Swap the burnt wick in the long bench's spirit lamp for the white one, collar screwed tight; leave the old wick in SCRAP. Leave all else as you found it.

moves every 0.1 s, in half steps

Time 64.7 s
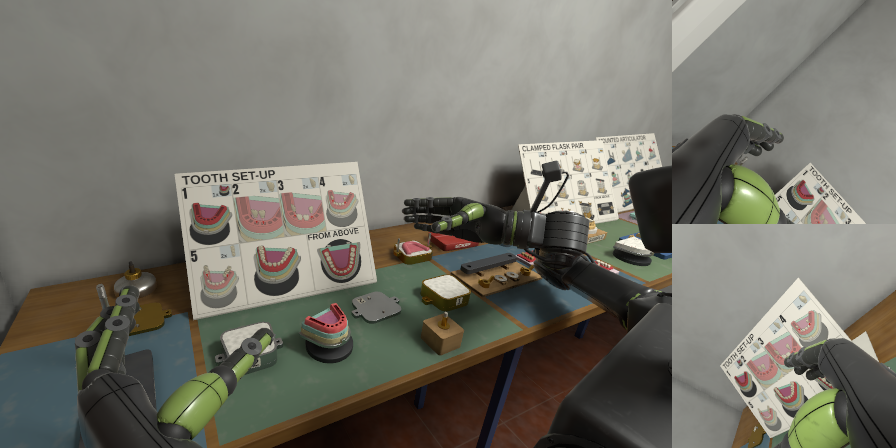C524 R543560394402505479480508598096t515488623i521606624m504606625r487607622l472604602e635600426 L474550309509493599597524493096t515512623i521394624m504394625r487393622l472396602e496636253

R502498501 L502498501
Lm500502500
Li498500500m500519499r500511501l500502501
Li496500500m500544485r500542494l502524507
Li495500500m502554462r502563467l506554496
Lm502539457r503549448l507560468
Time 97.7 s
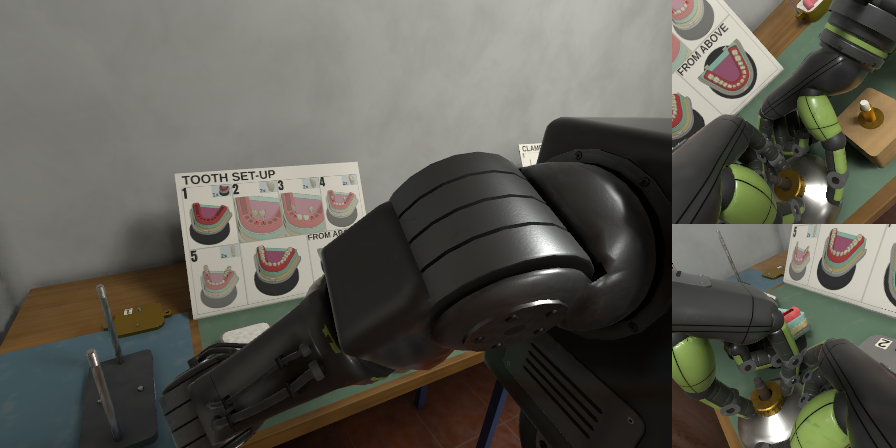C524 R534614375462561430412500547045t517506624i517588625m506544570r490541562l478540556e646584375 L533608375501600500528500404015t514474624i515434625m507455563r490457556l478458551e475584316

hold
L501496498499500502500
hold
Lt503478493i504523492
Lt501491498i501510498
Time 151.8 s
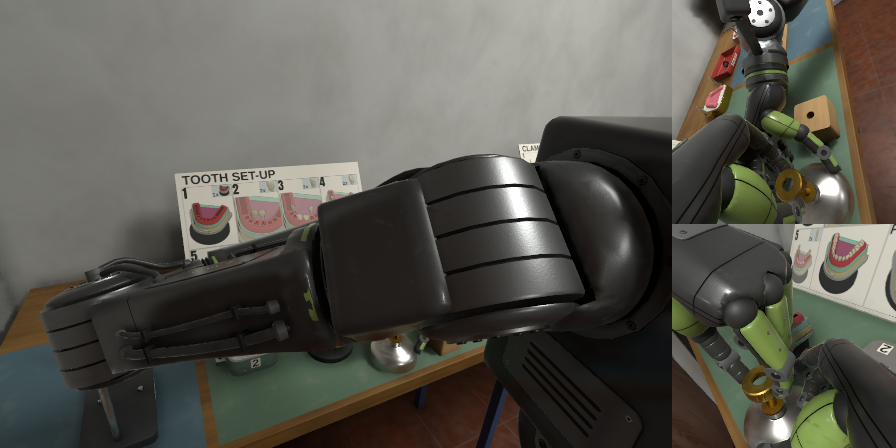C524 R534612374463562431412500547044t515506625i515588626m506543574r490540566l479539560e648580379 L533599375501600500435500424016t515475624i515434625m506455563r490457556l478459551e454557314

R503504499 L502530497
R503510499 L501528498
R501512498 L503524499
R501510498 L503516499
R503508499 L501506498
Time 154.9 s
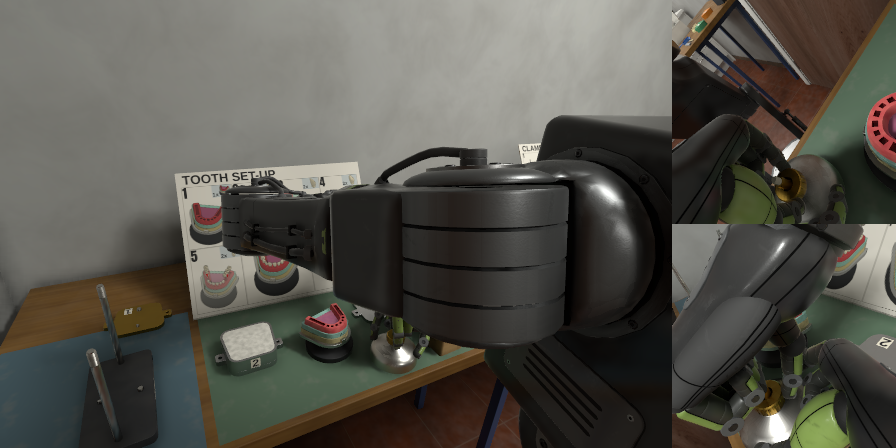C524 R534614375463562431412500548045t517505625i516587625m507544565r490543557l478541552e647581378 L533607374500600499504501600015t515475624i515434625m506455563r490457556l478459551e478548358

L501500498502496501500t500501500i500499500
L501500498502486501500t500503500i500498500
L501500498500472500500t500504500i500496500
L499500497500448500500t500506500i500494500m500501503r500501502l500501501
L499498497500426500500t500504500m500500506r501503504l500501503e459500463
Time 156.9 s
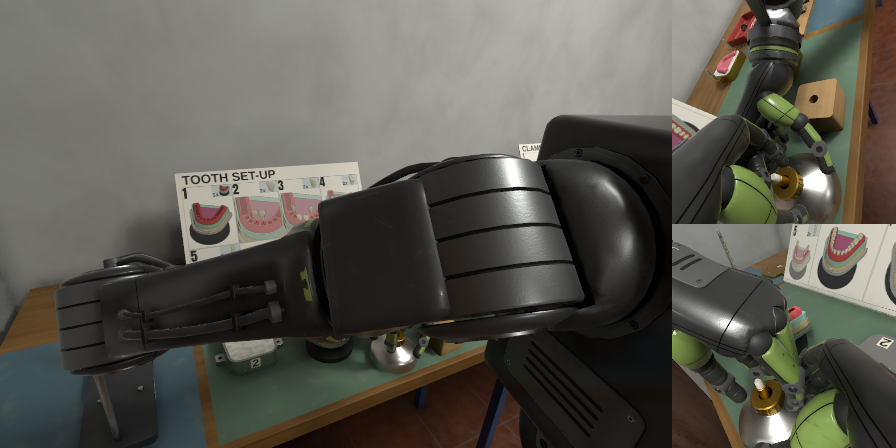C524 R534614375463562431412500548045t517505625i516587625m507544565r490543557l478541552e647581378 L533608374500600500464500407026t515482624i515426625m506457574r490460566l479461559e455558317

L502498501501396503500
L502498501501394503500e584592562
L503498499499418502500
L501498498499462502500
hold
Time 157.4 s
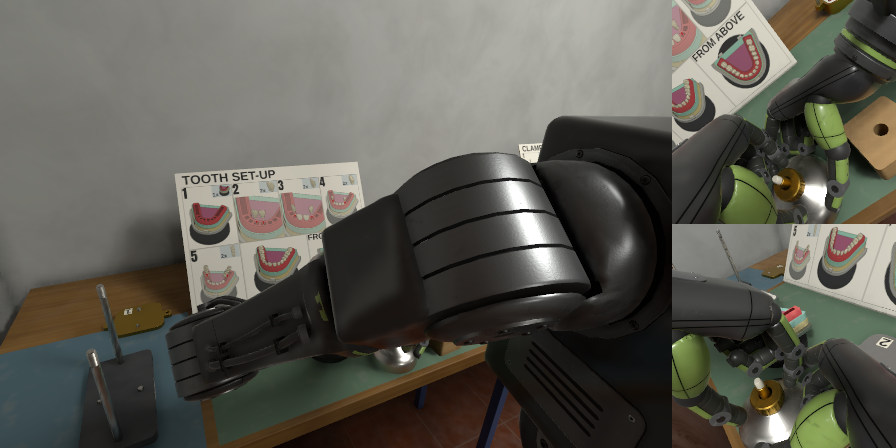C524 R534614375463561431412500548045t517506625i516587625m507544565r490543557l478541552e647581378 L534607374501600501538500408026t515482624i515426625m506457574r490460566l479461559e471576327

hold
L501500498499500502500
hold
hold
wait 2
L500498500
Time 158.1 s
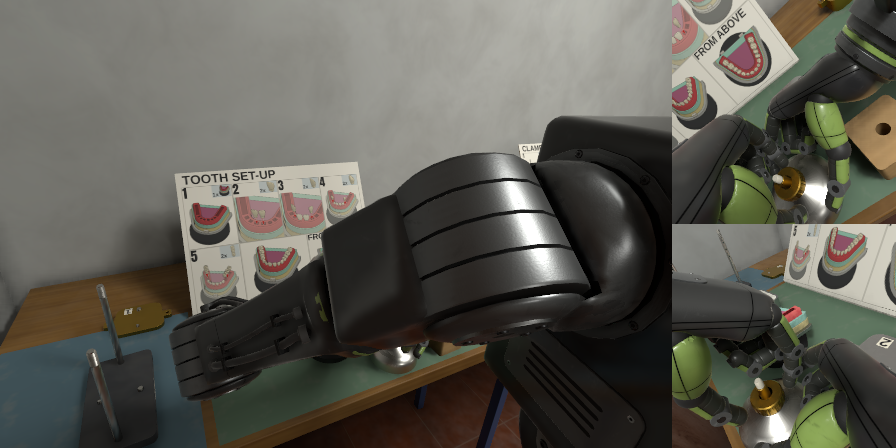C524 R534614375463561431412500548045t517505625i516587625m507544565r490543557l478541552e647581378 L533607374500600500539500408026t515482624i515426625m506457574r490460566l479461559e472576328

hold
hold
hold
Lt500496500i499505500
hold
L502498497500502500500t500496501i500505500
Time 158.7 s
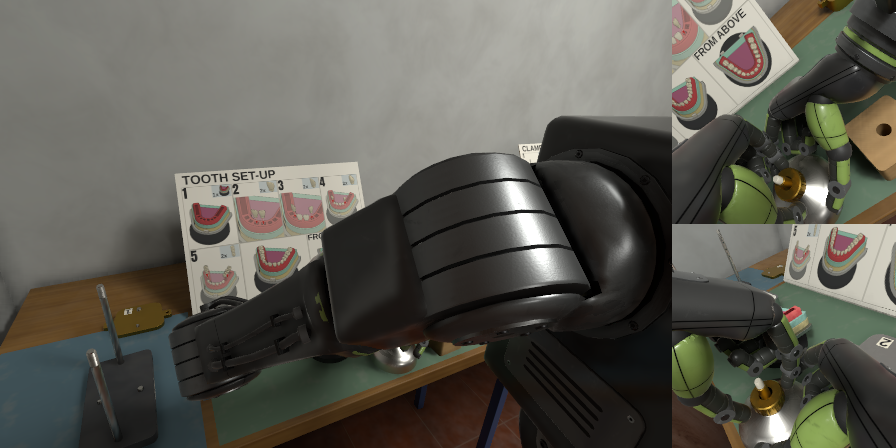C524 R534614375463561431412500548045t517505625i516587625m507544565r490543557l478541552e647581378 L533607374500600500539500408020t515478624i515429625m506457574r490460566l479461559e472576328

Lt500497501i500505500
L501500498500504500500t500496500i500501500
L501500498500506500500t500495500
L502498497500512500500t500495500
L501498498500524500500t500498499i500504499
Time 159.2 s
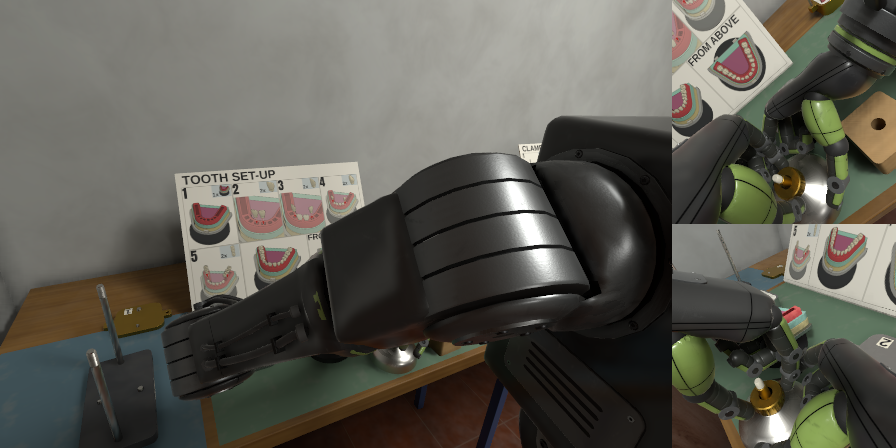C524 R534614375463561431412500548045t517505625i516587625m507544565r490543557l478541552e647581378 L533607374500600500531500405016t515474625i515429626m506457574r490460566l479461559e470575327

L501498498500550500500t501493498i502512498m500500499r500500499l500500499
L501498498500572500500t501486496i503518496m500500497r500500497l500500497
L502498497500590500500t501484496i503519495e433418457
L502500497501600498500t501483496m500500497r500500497l501500497
L500500496499598497500m500500497r500500497
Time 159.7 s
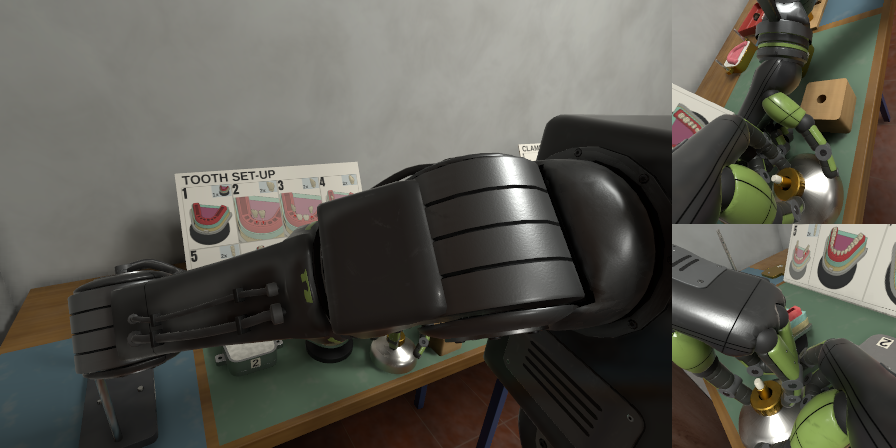C524 R534614375463562431412500548046t517505625i516587625m507544565r490543557l478541552e647581378 L533608374499600500456500410014t514473624i515432625m506456570r490460562l479461556e456558318

Rt495506500 L500498496499592497500t503483495m500500497l501499498
Rr500500501 L502498497499586497500m500500497r500500497l500500498e480430519
Rm500500501 L501500498499578497500e491428541
L500500500499574497500m500500497r500499497l500500498
L501500498500576500500
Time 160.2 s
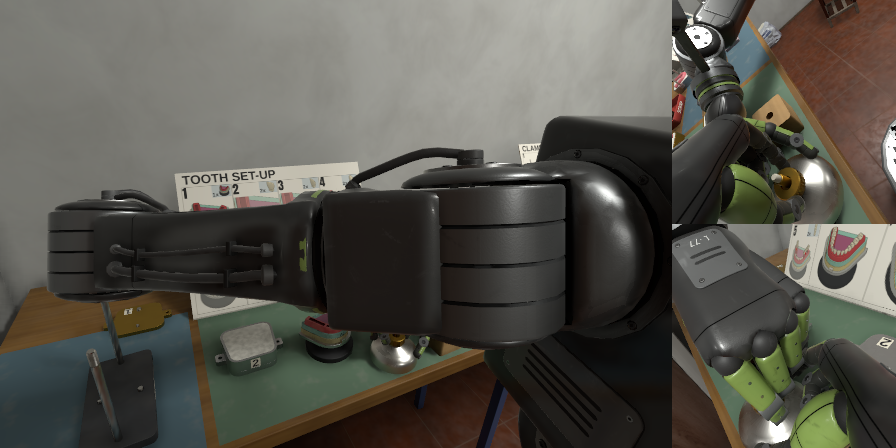C524 R534614375463561431412500548046t517505625i516587625m506544566r490543558l478541553e647581378 L533608374500600500406500466014t515473624i515432625m506456565r490460558l479460553e451541323

L501498498500578500500
L501500498500584500500m500499498r500499499l500499499
L501500498500594500500e531508564
L501500498498600499500
L501500498498602499500r499499499l500499499
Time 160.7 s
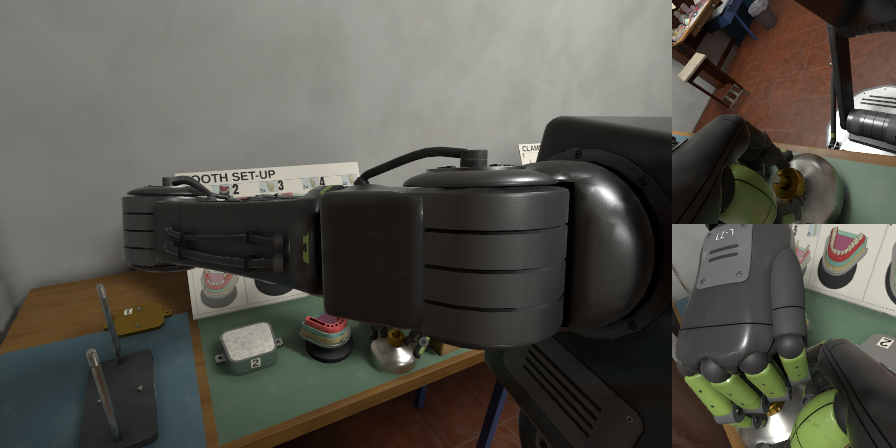C524 R534614375463561431412500548046t517505625i516587625m506544566r490543558l478541553e647581378 L533608374500600500413500549014t515473624i515432625m506455563r490458557l478459551e459543338

L501500498500604500500e555502577
L501500498500604500500
L501500498500604500500e563492571
L501500498502604501500e564482566
L501500498502586501500
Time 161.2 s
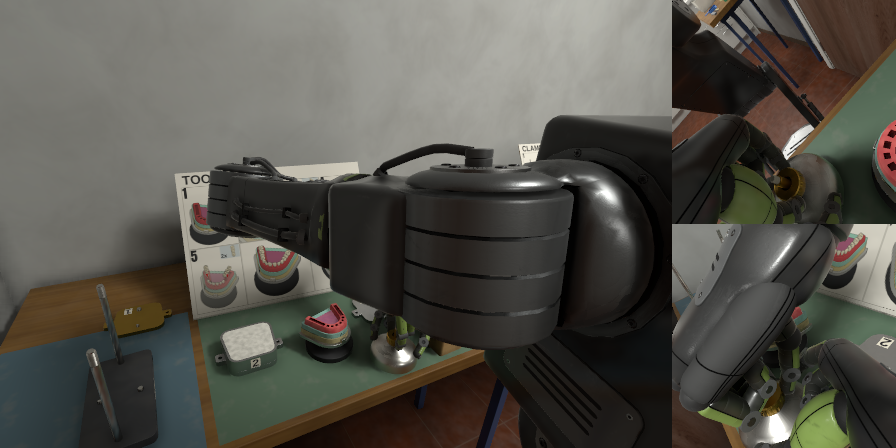C524 R534614375463561430412500548046t517505625i516587625m506544566r490543558l478541553e647581378 L533608374501600500492500600015t515473624i515432625m506455563r490458556l478458551e475541358

L501498498499546502500
hold
hold
L499500497500500500500
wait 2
Lt501490498i501510498
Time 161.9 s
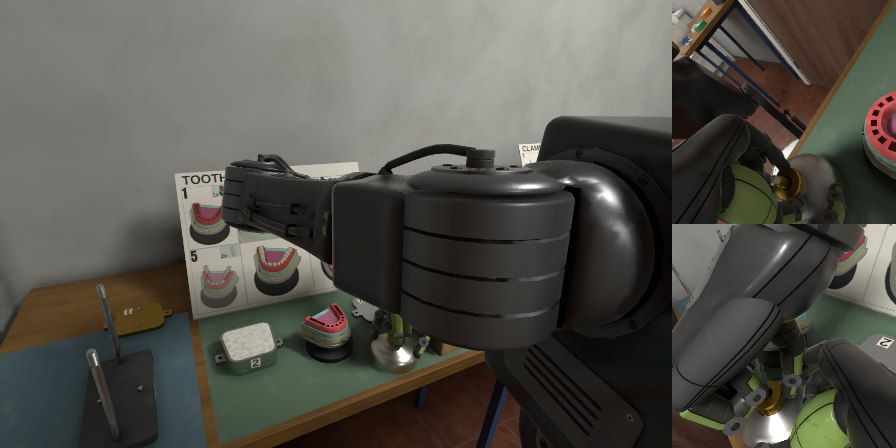C524 R534614375463561431412500548045t517505625i516587625m506544566r490543558l478541553e647581378 L533608374500600499504501600015t516474624i515432625m506455563r490458556l478458551e479541361

L499498497500496500500t500498500i500502500
Rt494506500m500500499r500500499 L499498497500486500500t500502500i500498500
L501500498502472501500t500503500i500496500
L501500498502448501500t500506500i500494500m500500502r500501501l500501501e472500477
Rt494507500 L501498498500426500500m500501506r501503503
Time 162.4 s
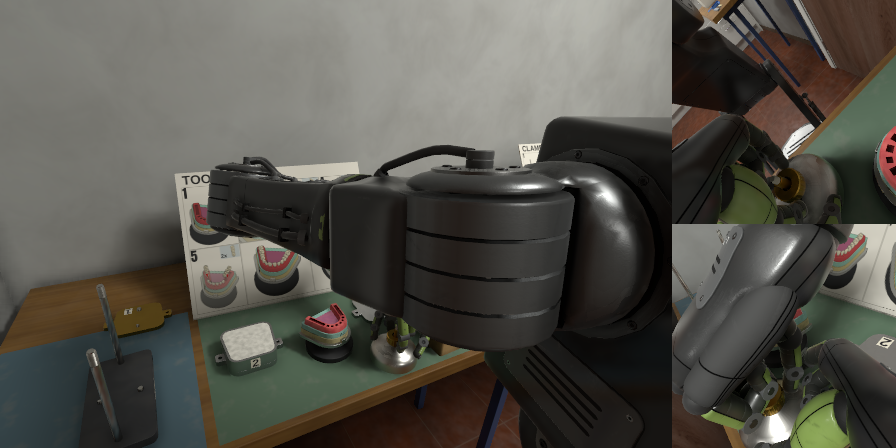C524 R534614375463561430412500548045t517505625i516587625m507544565r490543558l478541552e647581378 L533608374499600500474500597023t515479624i515427626m506456564r490459557l478459551e475541358

L501498498500410500500m500502507r500501506l501502505
L501498498501400498500t500501500m500501507r500500505l501501503e441502434
L501498498501396498500m500500505r500500503l501501506
L501498498500398500500r500500502
L501498498500398500500r500500502e450492423
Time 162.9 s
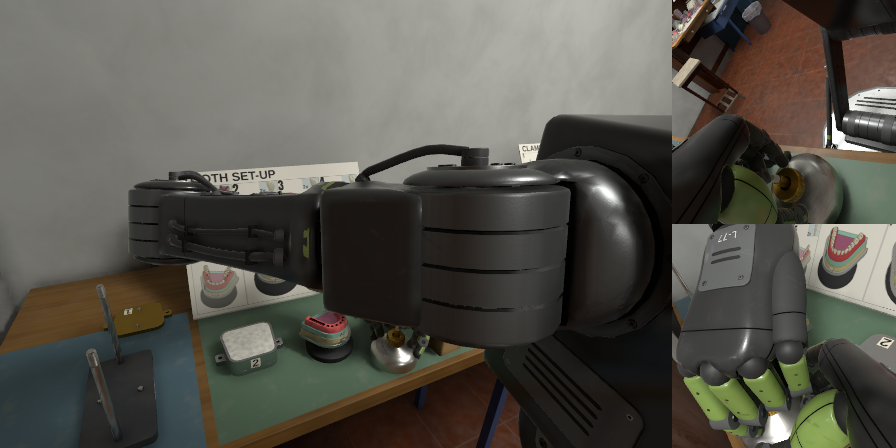C524 R534614375463561431412500548045t517505625i516587625m507544565r490543558l478541552e647581378 L533608374499600499407500536025t515481624i515425626m506457573r490460563l479461558e460541340

L501496498503398499500m500500501r500500502l500500502
L501498498503406499500r500500502
L504498498500418500500r500500502
L504498498500424500500
L504498498500426500500
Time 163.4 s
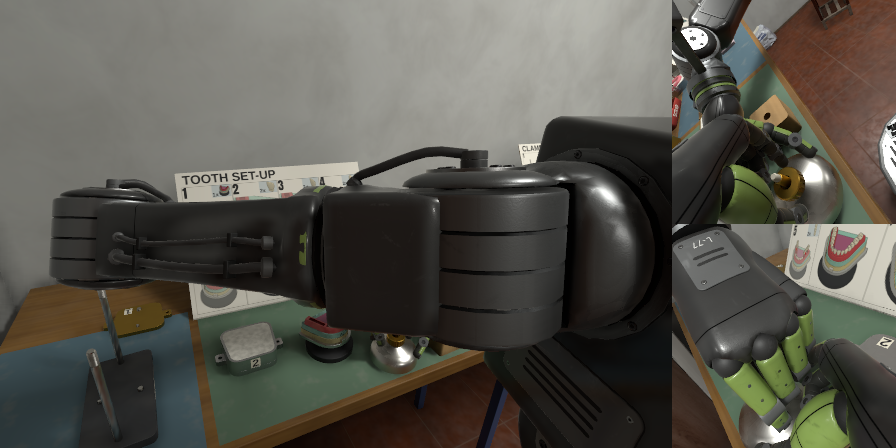C524 R534614375463561430412500548045t517505625i516587625m507544565r490543558l478541552e647581378 L533608374499600499410499456025t515481624i515425626m506457574r490460566l478461560e452539325

L504498498500428500500
L504498498502426501500
L503498499502422501500
L502496501502418501500
L501496503502408501500
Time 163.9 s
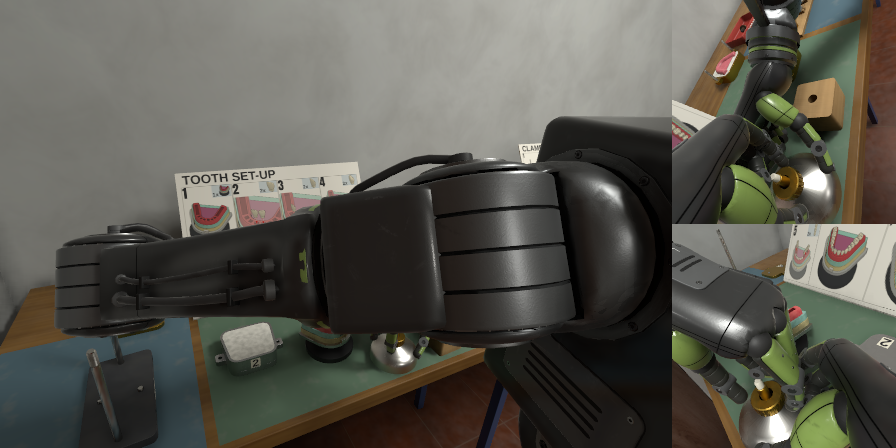C524 R534614374463561431412500548045t516505625i516587625m507544565r490543558l478541552e647581378 L533608374500600500463500407025t515481624i515425626m506457574r490460566l479461560e453549321

L501498503500400500500
L502498501499396502500e566582565
L502498501501400503500
L503498499501436503500
L502500497498476503500
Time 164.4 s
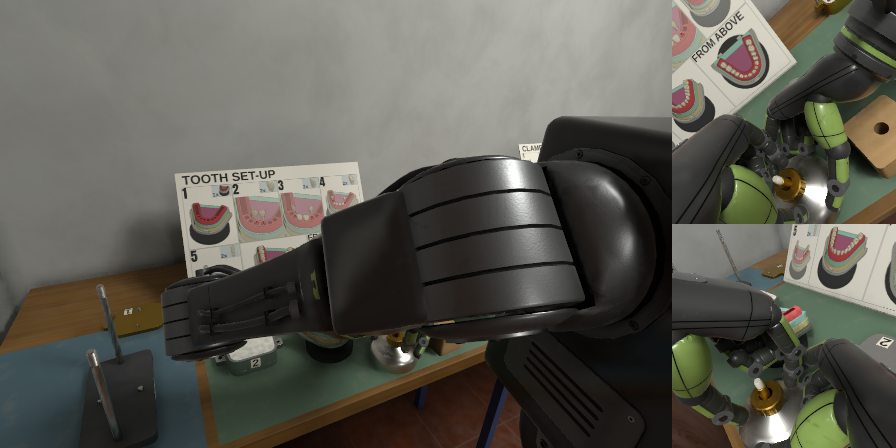C524 R534614375463561430412500548045t517506625i516587625m507544565r490543558l478541552e647581378 L534607374501600501538500408025t515481624i515425626m506457574r490460566l479461560e468568333

hold
L501500498499500502500
Lt500495500i500506500
hold
Lt500495500i500506500
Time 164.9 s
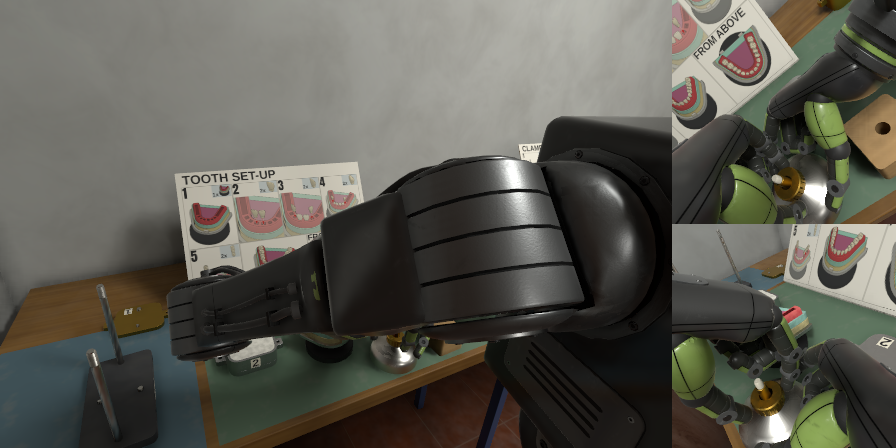C524 R534614375463561430412500548045t517506625i516587625m507544565r490543558l478541552e647581378 L533608374500600500539500408020t515478624i515429626m506457574r490460566l479461560e469569334

L499498497500502500500t500495500i500502500
Lt500496500
L501500498500502500500t500500499i500503499
L501500498500504500500t500495499i501510498m500500499r500500499l500500499
L501498498500512500500t501488497i502516496m500500497r500500497l501500497
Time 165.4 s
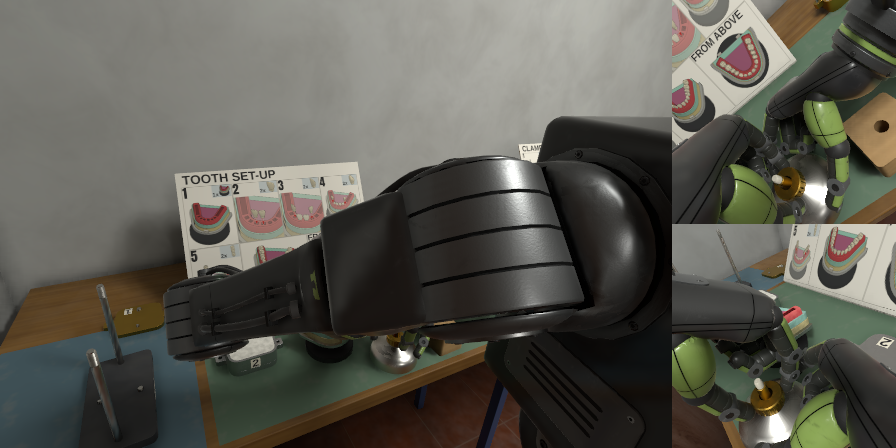C524 R534614375463561430412500548045t517505625i516587625m507544565r490543558l478541552e647581378 L533608374500600500536500407015t515474624i515431626m507457573r490460565l478461559e468568333

L501498498500524500500t501483496i502520495
L502498497500548500500m500500497r500500497l501500497e458456473
L500498496500570500500m500500497r500500497
L500500496500588500500m500500497l500500498
L500500496501598498500m500500497r500500497l500500498
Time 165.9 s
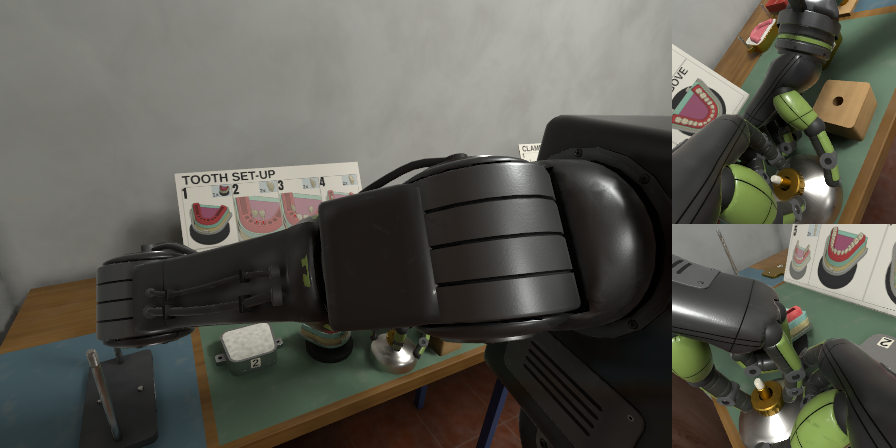C524 R534614374463561430412500548045t517505625i516587625m507544565r490543558l478541552e647581378 L533608374499600500486500401014t516473624i514432626m507457569r490460561l479461555e457556325

L499500497499596497500
L499500497499588497500m500500497r500499497l500499498e476436486
L501500498499582497500
L500498500501574498500i503519494m500500497l500499498e495450520
L500498500501570498500
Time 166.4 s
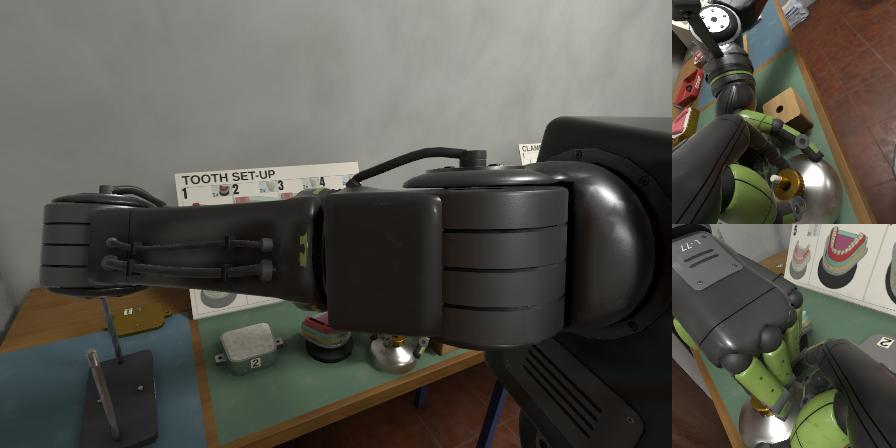C524 R534614374463561430412500548045t517505625i516587625m507544565r490543558l478541552e647581378 L533608374500600500418500443014t515474624i515432626m507457565r490459557l478460553e451540323

L500500500500568500500m500499498r500499499l500499499
L500500500500570500500
L500500500500574500500
L500500500500584500500t499483495i503518495m500499500r499499499l500499499
L500500500500596500500
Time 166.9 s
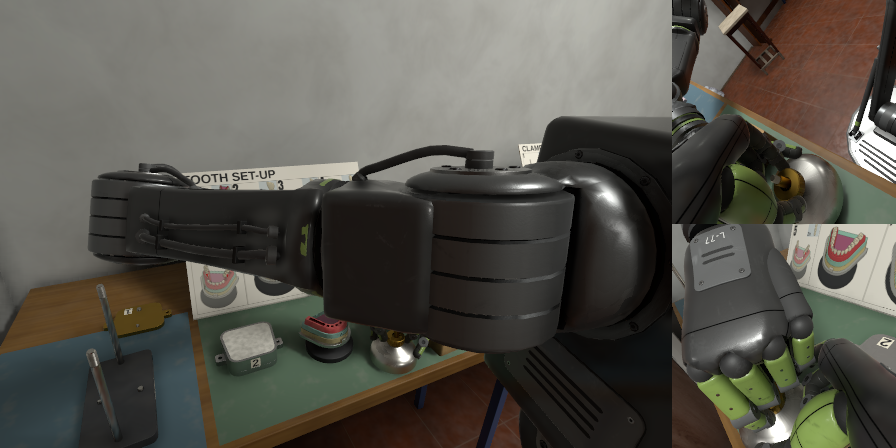C524 R534614374463561431412500548045t516505625i516587625m507544565r490543558l478541552e647581378 L533608374500600500400499509015t516474624i515433625m507456563r490458556l478458551e455537333

L500500500498602499500e548510578
L502500501498604499500
L502500501500604500500
L502500501500606500500e564504573
L502500501502606501500
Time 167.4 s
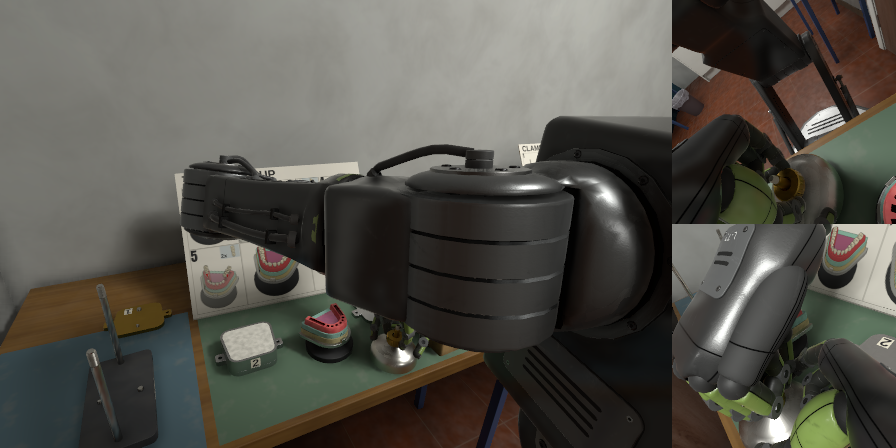C524 R534614375463561430412500548045t517505625i516587625m507544565r490543558l478541552e647581378 L533608374501600500460501592015t515474624i515433626m507455563r490458556l478458551e469539353

L502500501502604501500e567486564
L503500499501578503500
L503498499501536503500
hold
hold
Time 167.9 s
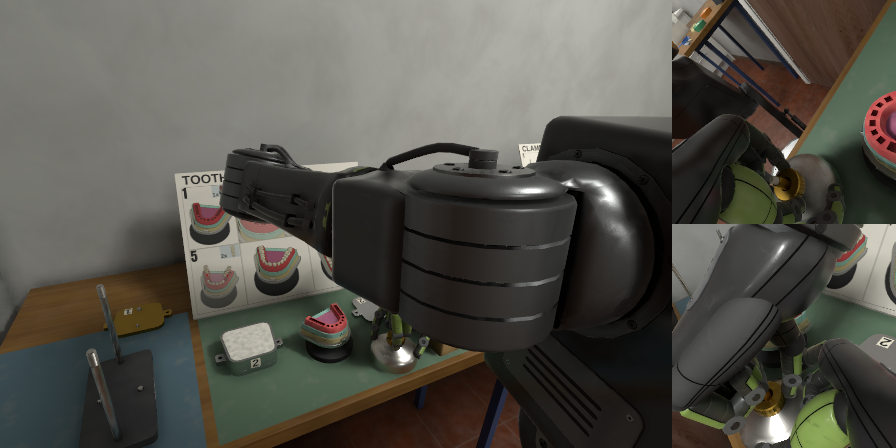C524 R534614375463561430412500548045t517505625i516587625m507544565r490543558l478541552e647581378 L533608374501600500504500600015t515474624i515433626m507455563r490458556l478458551e479537362

Lt500488497i502513497r500499500
L503500499499496502500t500497499i501504499r500499500
L503500499499486502500t500501500i500499500r500501500e497496498
L501500498500472500500t500503500i500497500r500501500
L501500498502448501500t500505500i500495500m500500501
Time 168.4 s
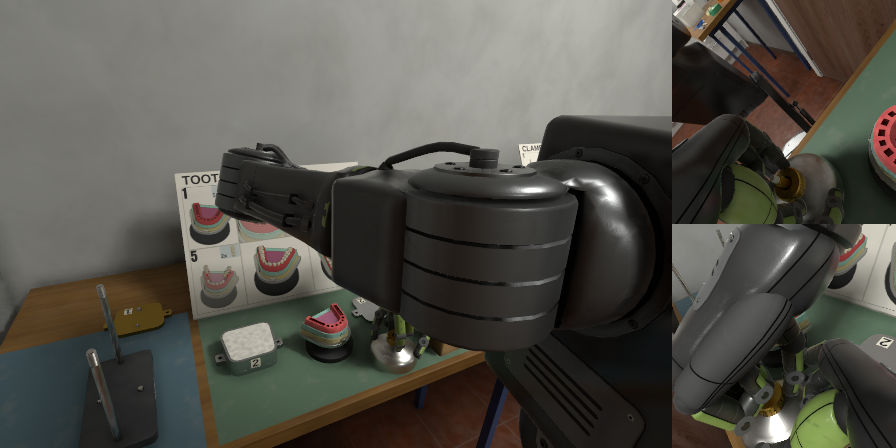C524 R534614375463561431412500548045t517505625i516587625m507544565r490543558l478541552e647581378 L533608374500600499493501600018t515476624i515430626m507455563r490458556l478458551e477537361

L501498498502426501500t500507500i500493500m500501505r500501502l500501501
L499498497500410500500t500504500i500496500m500502507r500501506l500502503e443500447
L499498497500400500500m500501507r500501505l500501505
L499498497500396500500m499500506l501501503
L499498497501398498500r500500502l501502504e442494423
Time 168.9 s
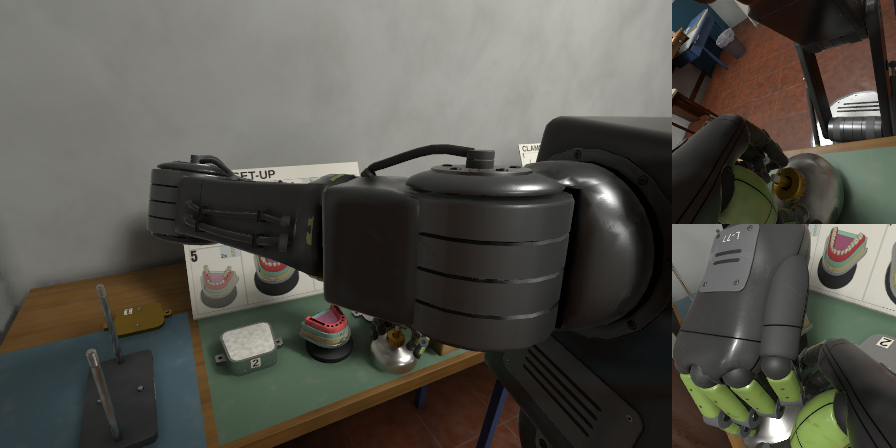C524 R534614375463561430412500548045t517505625i516587625m507544565r490543558l478541552e647581378 L533608374500600500415500553026t515481624i515425626m506457572r490459561l478460555e463538346

L499498497501398498500r500500502
L501498498502400501500m500500501r500500502l501501504
L502498497500410500500r500500502l501500502
L504496498500424500500r500500502
L504498498500430500500r500500502
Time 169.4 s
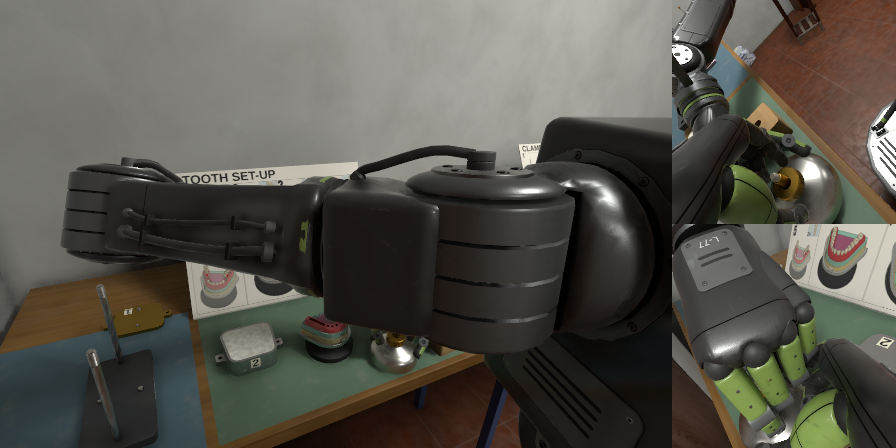C524 R534614375463561431412500548045t516505625i516587625m507544565r490543558l478541552e647581378 L533608374499600500404499472026t515481624i515425626m506457574r490460565l479461559e453535329

L504498498500432500500
L502498497500434500500
L501498498502432501500
L501498498502428501500
L502498501500420500500
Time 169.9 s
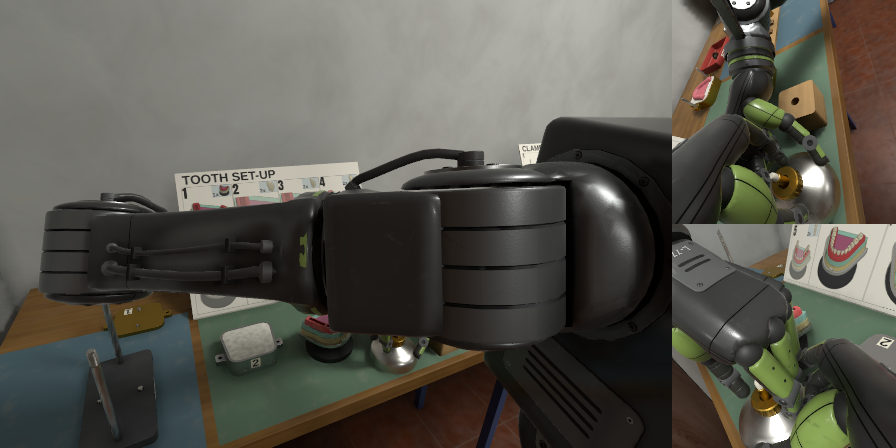C524 R534614375463561431412500548045t516505625i516587625m507544565r490543558l478541552e647581378 L533608373500600499441499419026t515481624i515425626m506457574r490460566l479461559e451542322

L502498501502412501500
L502498501501404503500
L501498503501398503500e554574563
L502498501501396503500
L503498499501416503500
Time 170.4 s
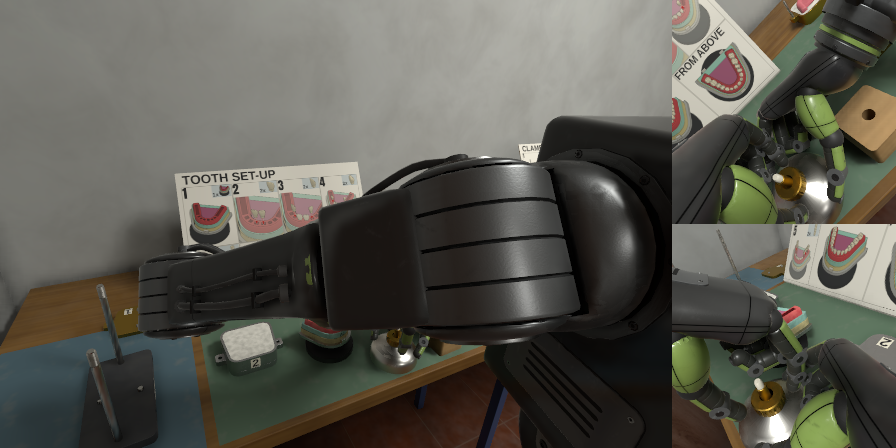C524 R534614375463561430412500548045t517505625i516587625m507544565r490543558l478541552e647581378 L533608374501600500528500404026t515481624i515425626m506457574r490460566l479461559e463560333

L503498499499458502500
L501500498499488502500
L499500497
hold
Lt500495500i500506499
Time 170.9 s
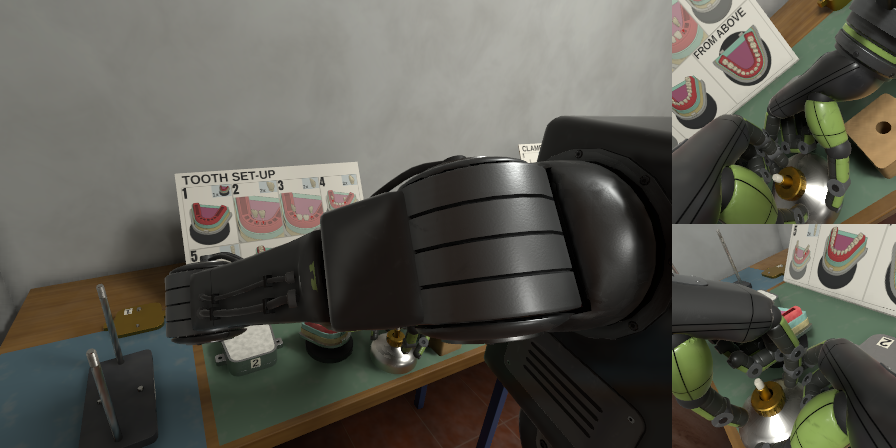C524 R534614375463561430412500548045t516505625i516587625m507544565r490543558l478541552e647581378 L533608374500600500539500408026t515481624i516425626m506457574r490460566l479461559e468565336

hold
Li500505500
Lt499496500i499504500
L501500498500502500500i499499500
L501500498500504500500t500496500
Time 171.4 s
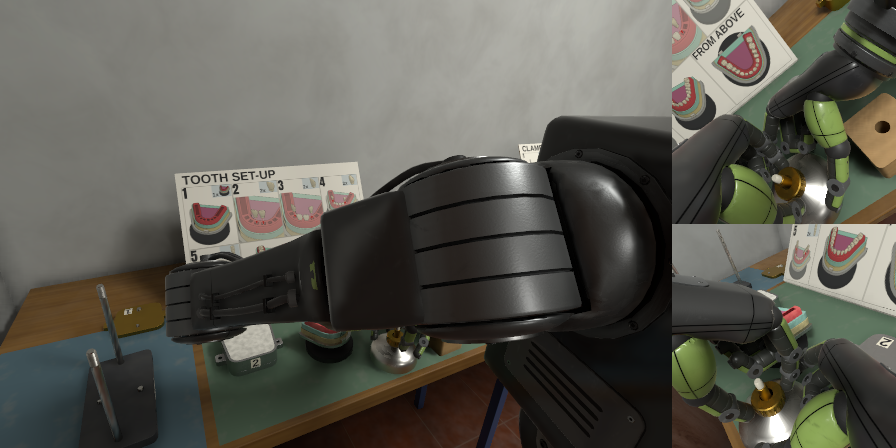C524 R534614375463561430412500548045t517505625i516587625m507544565r490543558l478541552e647581378 L533608374500600500538500407017t515475624i515429625m506457574r490460566l479461559e467565336

L501498498500508500500t500496500
L501498498500516500500t500499500i500502500
L501498498500534500500t501493498i501509498m500500499r500500499l500500499e470468483
L501498498500560500500t501487496i502515496m500500497r500500497l500500497
L501498498500580500500t501484495i502516496m500500497
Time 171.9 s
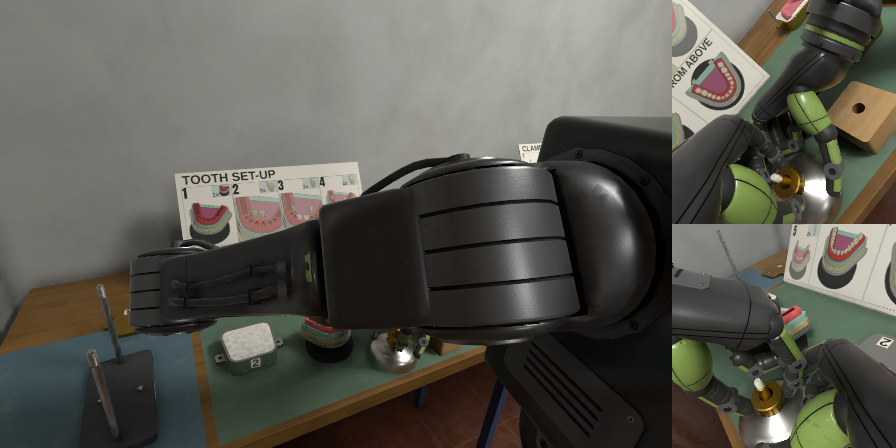C524 R534614375463561430412500548045t517505625i516587625m507544565r490543558l478541552e647581378 L533608374499600500503500400014t515472624i515431625m506456572r490460564l479461557e461559332

L501498498501594498500m500500497r500500497l501499497
L501498498499598497500m500500497r500500497l501499497e454426451
L501498498499592497500m500500497
L501498498499586497500i502516496m500500497r500500497l500500498
L503498499501576498500e493440517
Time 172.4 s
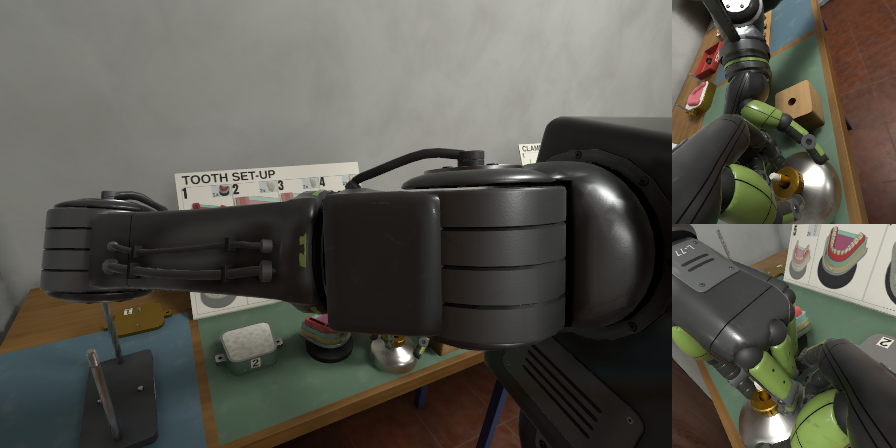C524 R534614375463561430412500548046t517505625i516587625m507544565r490543558l478541552e647581378 L533608374499600499427499432013t515472624i514431625m506456567r490460559l479460554e451541322

L503498499501568498500i503516496m500500497r500499497l500499498
L501498498501564498500
L501498498501564498500
L502498501500566500500i502515496m500499498r500499499l500499499
L503498499500568500500e515522530
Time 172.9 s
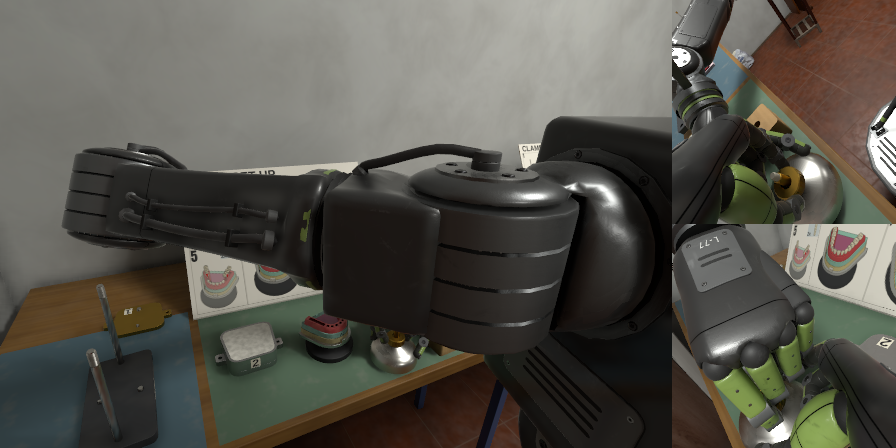C524 R534614375463561431412500548045t516505625i516587625m507544565r490543558l478541552e647581378 L533608374499600500401500487014t516472624i515431625m506456564r490458557l479459551e453532331

L503498499500578500500
L501500498498592499500m500499499r499499499
L501500498498602499500
L503498499500606500500
L501498498500606500500
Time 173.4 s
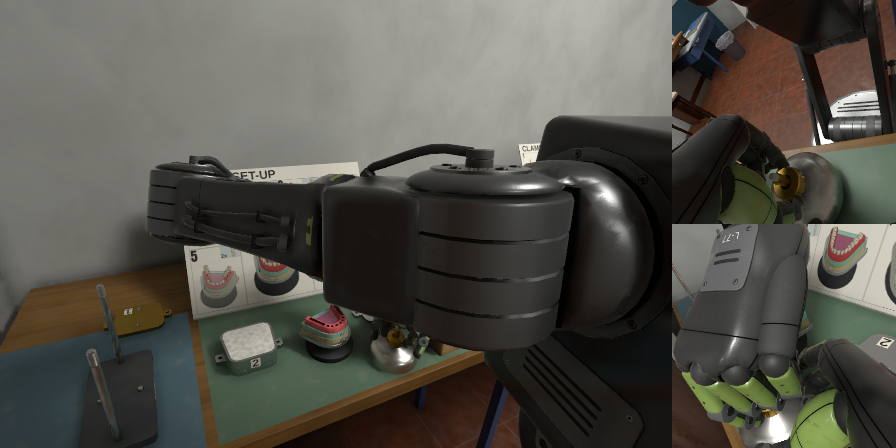C524 R534614375463561430412500548046t517505625i516587625m507544565r490543558l478541552e647581378 L533608374501600500428500570014t516472624i515431625m506455562r490458556l478458551e463538346

L501498498500606500500e564502573
L501500498499604502500
L501498498501604503500e569484565
L499498497502578501500
L499498497499536502500
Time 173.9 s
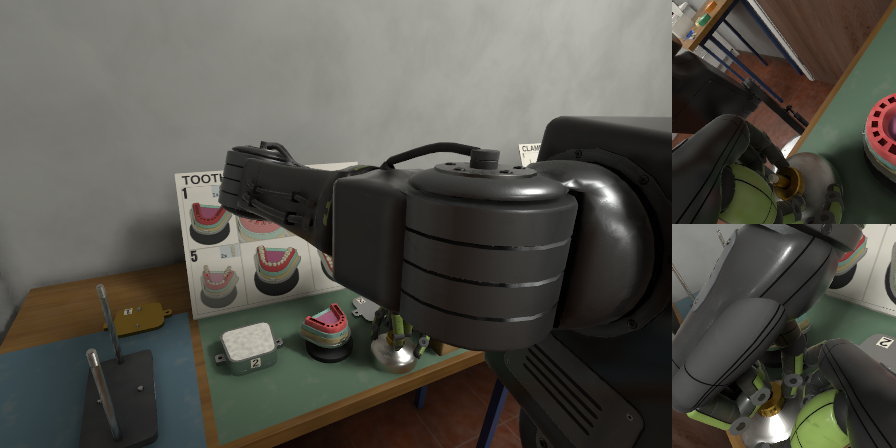C524 R534614375463561430412500548045t517505625i516587625m507544565r490543558l478541552e647581378 L533608374501600500500500600015t516473624i515432625m506455562r490458556l478458551e478537361

L499498497499508502500
hold
Lt500485496i502514496
Lt500493499i501507499
L499498497502498501500t500501500i500499500
L499498497500490500500t500502500i500497500
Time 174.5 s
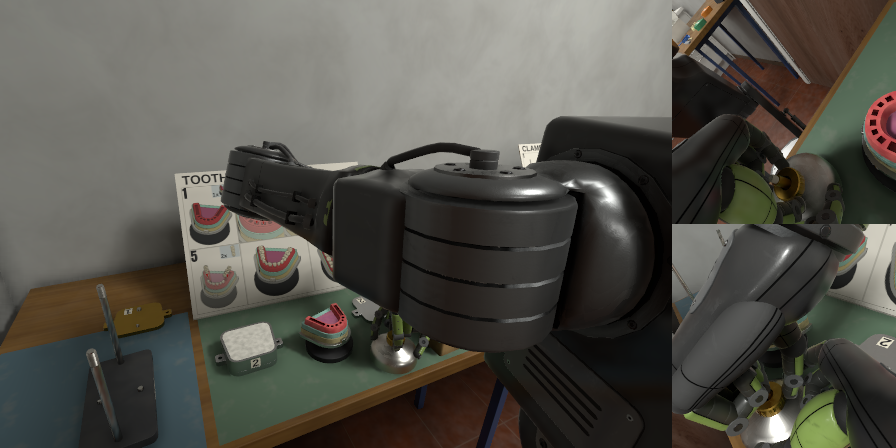C524 R534614375463561430412500548045t517506625i516587625m507544565r490543558l478541552e647581378 L533608374500600500502500600017t515475624i515430625m506455562r490458556l478458551e479537362

L501498498500480500500t500504500i500496500
L501500498500458500500i500496500e478498483
L501500498500434500500i500499500
L498498499500416500500t500503500i500499500m500501505r500502503l501502502
L499498497502404501500t500503500m500501506r500502506l501502506e440500440
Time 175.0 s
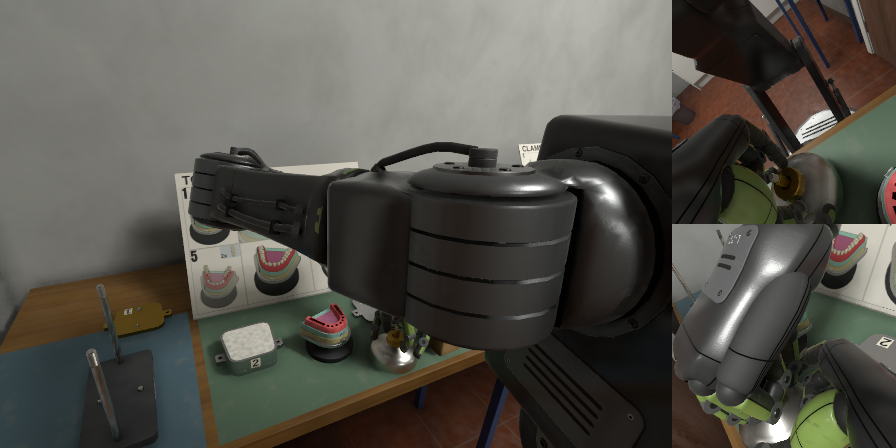C524 R534614375463561430412500548045t517505625i516587625m507544565r490543558l478541552e647581378 L533608374500600499448500585023t515479624i515427625m506456565r490459558l479460552e471537355

L500498496502398501500i500499500m500500506r500502506l500500504
L501498498501398498500t500502500m500500506r500500502l500501502
L501498498501398498500i500499500m500501505r500500502l500500502e449492427
L501498498500398500500m500501504r500500502
L504498498500406500500l500500502
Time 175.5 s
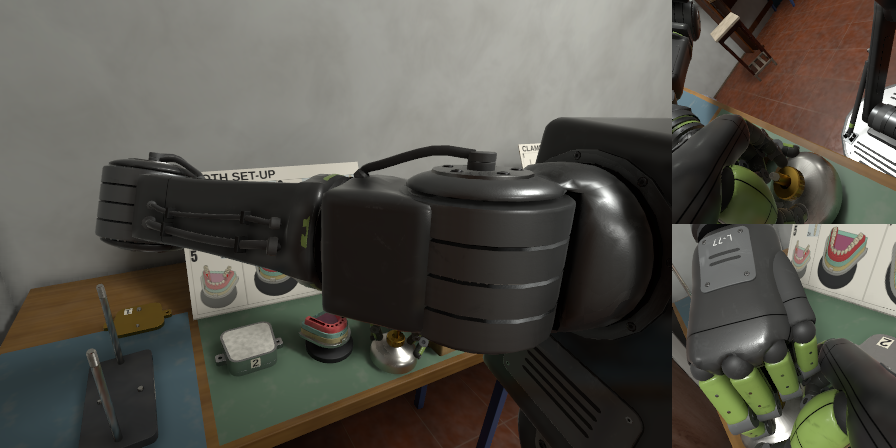C524 R534614374463561430412500548045t516505625i516587625m507544565r490543558l478541552e647581378 L533608374499600499400499505025t515481624i515425625m506457573r490460564l478460557e456535336

L504498498503420499500r500500502l500500502
L504496498503430499500r500500502
L502496497500432500500
L502498497500434500500
Rt496507499 L503498499500436500500l501501501
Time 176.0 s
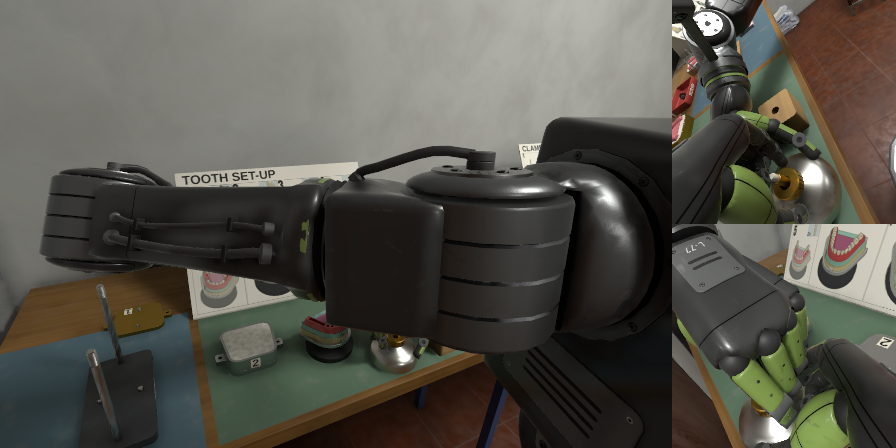C524 R534614375463561430412500548045t517505625i516587625m507544565r490543558l478541552e647581378 L533608374500600500418500443025t515481624i515425625m506457574r490460566l478460559e451535325

L503498499500432500500
L503498499500424500500
Rt496505500 L502498501502418501500
Rt496504500i499496500m500500501r500499501 L502498501501410503500
Rt497503500i499498500m500500502r500499502l500500501 L502498501499400502500
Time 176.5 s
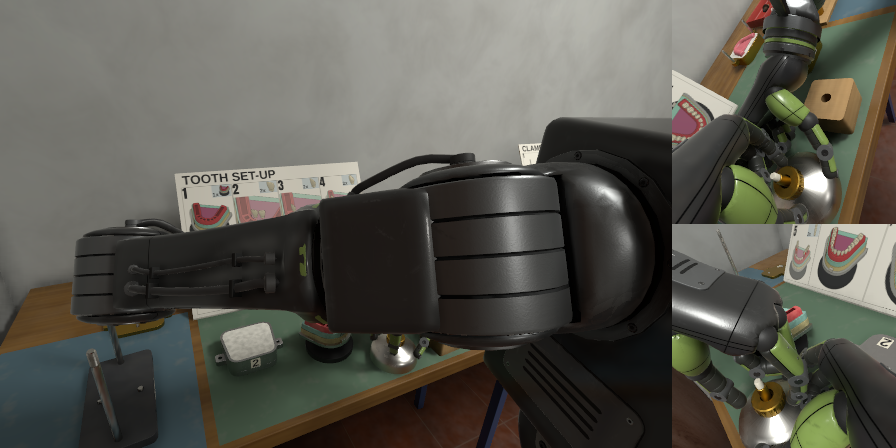C524 R534614374463562431412500548046t517505624i516587625m507544565r490542558l478541552e647581378 L533608374500600499481500402025t515481624i515425625m506457574r490460566l479461560e454549325

Rt497502500i499499500m500499503r500499503l500500502 L502498501501396503500e563576571
Rm500499503l501499503 L502500501501400503500
Rt497501500i499499500m500500503r500499503l501499503 L503498499501434503500
Rm500500503
Ri499499500m500500503r500500502l500500502 L501500498499496502500
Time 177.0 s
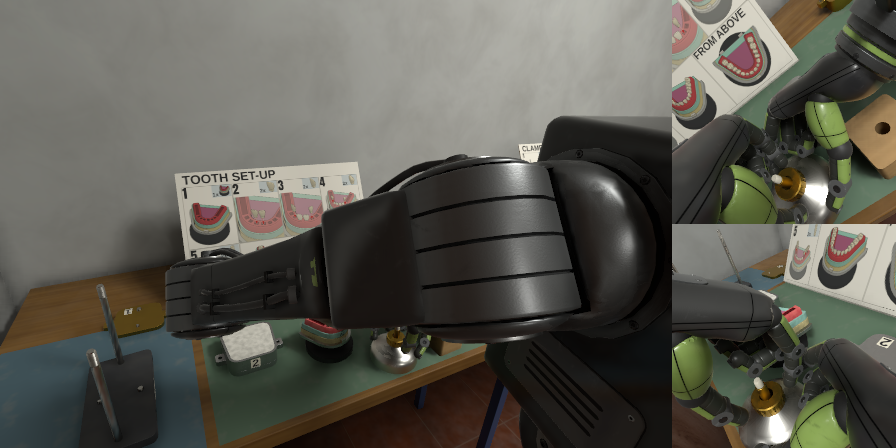C524 R534614375462561431412500548046t517504624i516588625m506544570r490541562l479540556e647581378 L533608374501600501539500408025t515481624i515425625m506457574r490460566l479461560e467564337

hold
Rt497502500i499498500 L501500498499500502500t500496500i500504500
hold
Lt500496500i500504500
Rm500500499 L501498498500502500500t500496500i500504500
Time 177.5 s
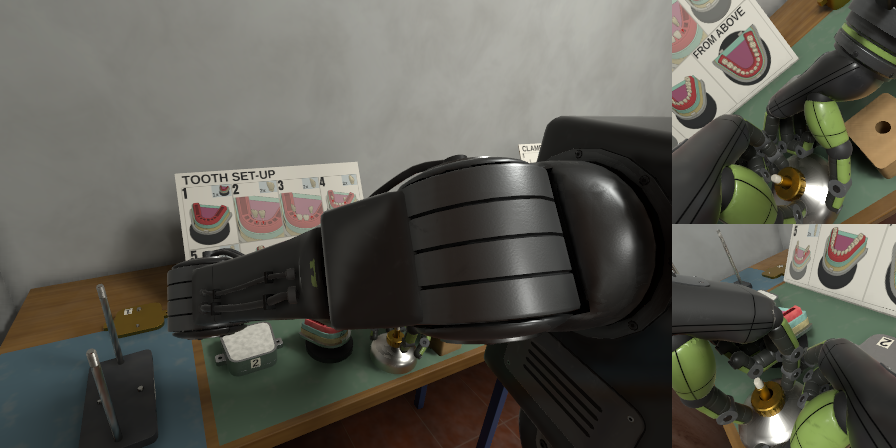C524 R534614375463562431412500548046t517504624i516588625m506544572r490541563l479540557e647581378 L533608374500600500539500408019t515477624i515429625m506457574r490460566l479461560e468564337

Li500504500
Ri499499500 L501498498500504500500t500497500i500504500
Rm500500501 L501498498500506500500t500497500i500499500
L501498498500512500500t500499500i500502500
Rt497501500 L501498498500522500500t500493498i501509498m500500499r500500499l500499498
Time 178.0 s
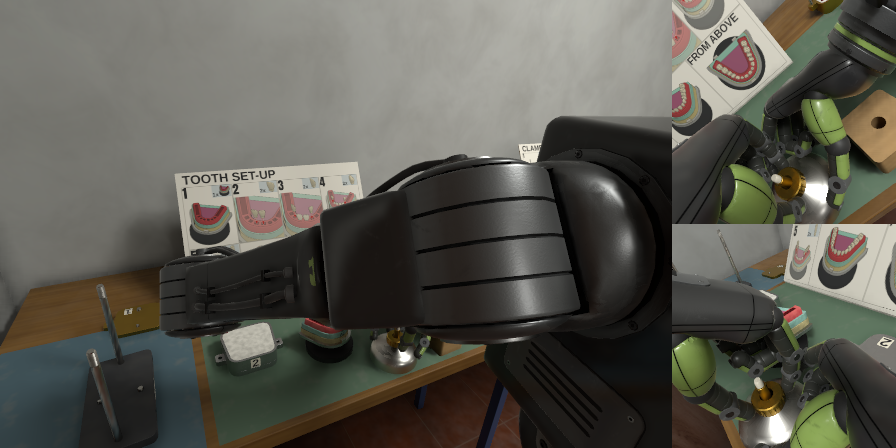C524 R534614374463562431412500547046t517504624i516588625m506544572r490541563l479540557e647581378 L533608374500600500531500405016t515474624i515430625m506457574r490460566l479461560e466563336

L501500498500546500500t501487497i502516496m500500497r500500497l501500497
Rr500499501 L501500498500570500500t501485496i503518495m500500497l501500497e445442455
Rt497502500 L501498498501590498500t501484496m500500497r500500497l501500497
Ri499498500 L502498497499598497500m500500497r500500497
Rr500500499 L502498497499596497500m500500497r500500497l500500498e464426463
